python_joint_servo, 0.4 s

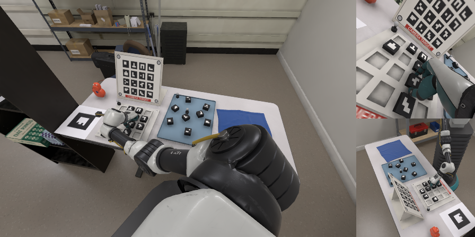R joints 37 -5 43 -41 -67 77, 594 -268 34, 0 0 -100, 47 -88 0, 22, tips 14 21 124, 14 70 125, 6 45 63, -10 43 56, -22 41 51. Torso joints 415. Base. Head -50 51. Camera 43 -61 732, 40 -48 -78, -77 -64 0
arm.servo_j([0.639, -0.086, 0.753, -0.709, -1.174, 1.335])
arm.gripper.move(0.022)
arm.move_thumb(0.014, 0.021, 0.124)
arm.move_index(0.014, 0.070, 0.125)
arm.move_middle(0.006, 0.045, 0.063)
arm.move_ring(-0.010, 0.043, 0.056)
arm.move_little(-0.022, 0.041, 0.051)
torso.move(0.415)
base.move(0.000, 0.000, 0.000)
head.move(-0.874, 0.891)

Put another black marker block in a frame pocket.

arm.servo_j([0.623, -0.088, 0.841, -0.690, -1.231, 1.284])
arm.gripper.move(0.035)
arm.move_thumb(0.014, 0.010, 0.124)
arm.move_index(0.014, 0.083, 0.125)
arm.move_middle(0.006, 0.044, 0.068)
arm.move_ring(-0.010, 0.043, 0.059)
arm.move_little(-0.022, 0.040, 0.055)
